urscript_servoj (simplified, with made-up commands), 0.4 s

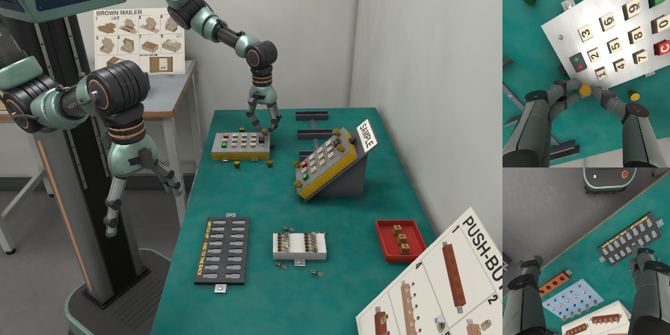R joints 14 -7 100 -7 -114 -91, 476 -203 202, 0 0 -100, 0 100 0, 126, tips 0 -75 146, 12 74 147, -12 74 147. L joints -22 35 101 33 -77 14, 305 404 56, 0 0 -100, -99 -12 0, 19, tips 0 19 146, 12 -18 147, -12 -18 147. Torso joints 889. Base. Camera 1031 -570 679, -53 66 -54, 79 61 -4
right: servoj([0.2393, -0.1149, 1.7504, -0.1223, -1.9889, -1.5931])
right: rq_move(0)
right: set_thumb([0.000, -0.075, 0.146])
right: set_index([0.012, 0.074, 0.147])
right: set_middle([-0.012, 0.074, 0.147])
left: servoj([-0.3795, 0.6105, 1.7671, 0.5771, -1.3500, 0.2384])
left: rq_move(216)
left: set_thumb([0.000, 0.019, 0.146])
left: set_index([0.012, -0.018, 0.147])
left: set_middle([-0.012, -0.018, 0.147])
set_torso([0.889])
set_base([0.000, 0.000, 0.0000])

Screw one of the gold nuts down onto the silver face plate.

left: servoj([-0.3724, 0.6014, 1.7654, 0.5691, -1.3591, 1.1401])
left: set_thumb([0.000, 0.018, 0.145])
left: set_middle([-0.012, -0.018, 0.146])
set_base([0.000, 0.000, 0.0004])
